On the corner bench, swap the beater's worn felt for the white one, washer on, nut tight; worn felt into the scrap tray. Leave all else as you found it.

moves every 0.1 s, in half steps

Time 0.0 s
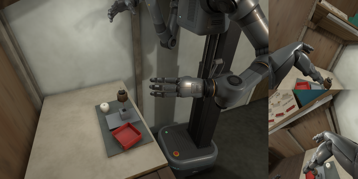C534 R483529462502544410400499497096t517487622i529606624m506607625r482607621e553585520 L523577374428529563569535563096t517513622i529394624m506393625r482393621e642568411

hold
Re496502511
Re488502526
hold
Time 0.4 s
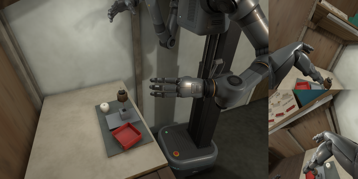C534 R483529462502544410400499497096t517487622i529606624m506607625r482607621e552585523 L523577374428529563569535563096t517513622i529394624m506393625r482393621e642568411

hold
hold
hold
B497500502
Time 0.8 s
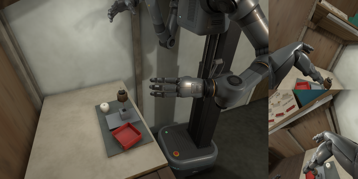C534 R483529462503544410400499497096t517487622i529606624m506607625r482607621e552585524 L523577374428529563569535563096t517513622i529394624m506393625r482393621e642568411

B487500512
B472499526
Re508498480 L512496501 B459498541
R522492500 B450498548
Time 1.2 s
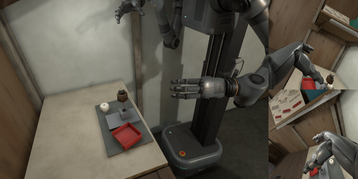C534 R497530455511544411401500488096t517487622i529606623m506607625r482607621e560585521 L545577370423529556563535569096t517513622i529394623m506393625r482393621e658568417

L518496500 B447498548
L505498502 B451498543
R490502503 B462499534
R483504502 B478499520
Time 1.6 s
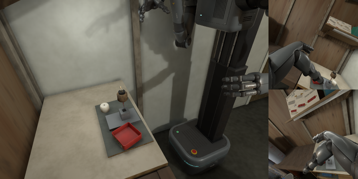C534 R523529448521544413403498476096t517487622i529606623m506607625r482607621e577585520 L581576370416528546554535576096t517513622i529394624m506393625r482393621e686568430

L484504499
R485506496e483502524 L485504496
hold
hold
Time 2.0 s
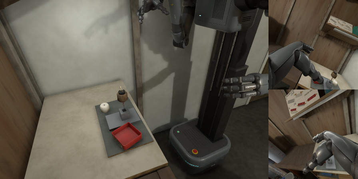C534 R521530447521544413403499476096t517487622i529606623m506607625r482607621e576585523 L579577369416529546554535576096t517513622i529394623m506393625r482393621e688568431

L506498504
R508496503
hold
hold
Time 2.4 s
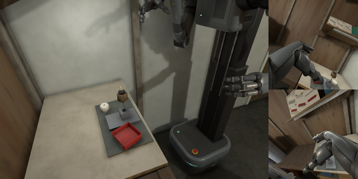C534 R522529447521544413403499476096t517487622i529606623m506607625r482607621e576585523 L580577369416529546554535576096t517513622i529394623m506393625r482393621e688568431

hold
hold
R504500503 L503500501
R503508501e500510500 L503508501e500508500
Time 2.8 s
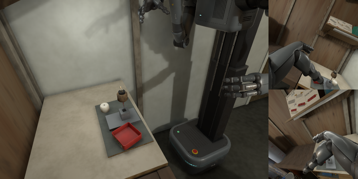C534 R522530447521544413403499476096t517487622i529606623m506607625r482607621e576585523 L580577369416529546554535576096t517513622i529394623m506393625r482393621e688568431

R500520500e500522500 L500520500e500522500
R497534499e497534499 L497534499e500534500
R497542499e501542502 L497542499e500540500
R500552500e507544505 L500550500e498544501
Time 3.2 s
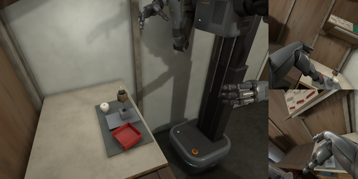C534 R522538447521544413403499476096t517487622i529606623m506607625r482607621e576592523 L579585369416529546554535576096t517513622i529394623m506393625r482393621e688575431

R503550501e509544505 L503550501e496544502
R503542501e503542501 L503544501e498542501
R500540500e499540498 L500540500e500540500
R498540501e500540500 L498540501e500540500
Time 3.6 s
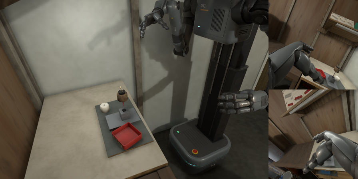C534 R522548447521544413403499476096t517487622i529606623m506607625r482607621e577601524 L580595369416529546554535577096t517513622i529394623m506393625r482393621e688584432

R498538501e497540499 L498538501e500540500
R500538500e497540499 L500538500e500540500
R500540500e500540500 L500538500e500540500
R500542500e501540502 L500540500e500540500
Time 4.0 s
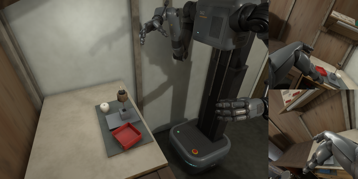C534 R522555447521544413403499476096t517487622i529606623m506607625r482607621e577610524 L580603369416529546554535576096t517513622i529394623m506393625r482393621e688593432

R500540500e500540500 L500540500e500540500
R500540500e500540500 L500540500e500540500
R500538500e500540500 L500540500e500540500
R501536502e497540499 L500536500e502538499
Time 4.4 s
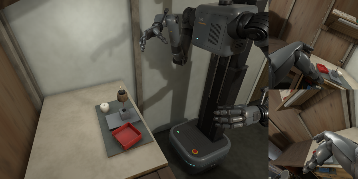C534 R522565447521544413403499476096t517487622i529606623m506607625r482607621e577619524 L580613369416529546554535577096t517513622i529394623m506393625r482393621e688602432

R501538502e497540499 L501536502e502538499
R500536500e496540496 L501534502e502538499
R500526500e489534492 L500526500e504534498
R500512500e490520494 L500514500e504520498
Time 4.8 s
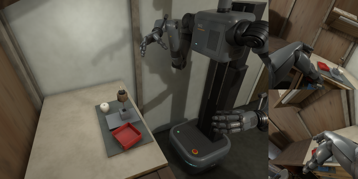C534 R522572447521544413403499476096t517487622i529606623m506607625r482607621e576627523 L580619369416529546554535577096t517513622i529394623m506393625r482393621e688610431

hold
hold
hold
hold
hold
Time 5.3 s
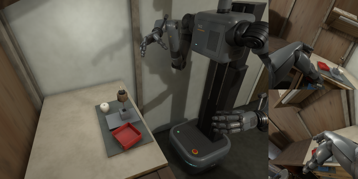C534 R522572447521544413403499476096t517487622i529606623m506607625r482607621e576628522 L580619369416529546554535576096t517513622i529394623m506393625r482393621e689611431

hold
Lr501511502
L500500500r504542495
Lr505563468
Lr504552450
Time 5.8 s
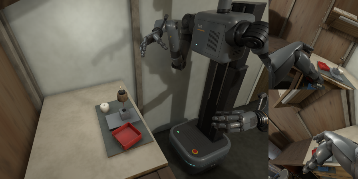C534 R522572447521544413403499476096t517487622i529606623m506607625r482607621e576628523 L580619369416529546554535576096t517513622i529394623m506393625r485422620e689611431

Lr501524457
hold
Lr500501493
Lr500500495
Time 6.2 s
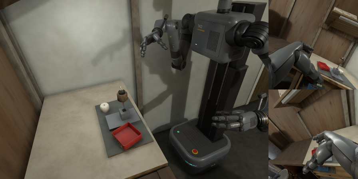C534 R522572447521544413403499476096t517487622i529606623m506607625r482607621e576628523 L580619369416529546554535576096t517513622i529394623m506393625r487461572e688611431

Lr500499496
Rr501490501
Rr504458495
Rr505437468
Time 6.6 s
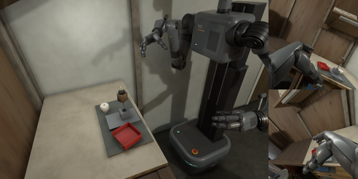C534 R522572447521544413403499476096t517487622i529606623m506607625r483591622e576628523 L580619369416529546554535576096t517513622i529394623m506393625r487460567e689611431

Rr504449449
Rr501477454
Rr500496476
hold
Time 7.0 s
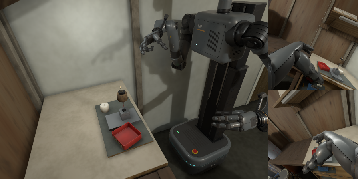C534 R522572447521544413403499476096t517487622i529606623m506607625r487540570e576628523 L580619369416529546554535576096t517513622i529394623m506393625r487460567e689611431

Rr500500497
R488504493506498504500t500506502i499494501m500494500e473494513 L492506502496492504500t500494502i499506501m500506500
R467508483517496512500t500511502i499489501m500488500e430484535 L477518503487478513500t500489502i499511501m500512500
R439516472528494520500t500512502i499489501m500488500e388466553 L449522505482464522500t500493502i500503501m500504500r500500499e426554581
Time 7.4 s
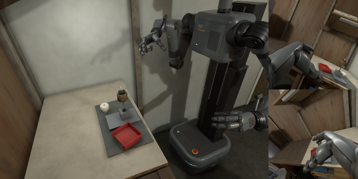C534 R519573445521550416403497474091t517492623i528599625m506601625r487540567e568626526 L578621369412527538546541579091t517508623i528401625m506399625r487460567e684615437

R418522465535492525500t500512500i499488500m500488500e379450544 L417518508482452527500t500479503i499509502m500510500r500500497e394558593
R408526459539492530500t500509500i499488500m500488500e394440517 L394504512486454527500t500497500i500503500m500503500r500500499e380552582
R408526454542490531500t500509500i499489500m500488500 L387484516495468525500t500491501i500506500m500506500e387538556
R412526452543490532500t500510500i500496500m500495500 L392468520503482523500t501479499i499510500m500512499r500499498e409526523
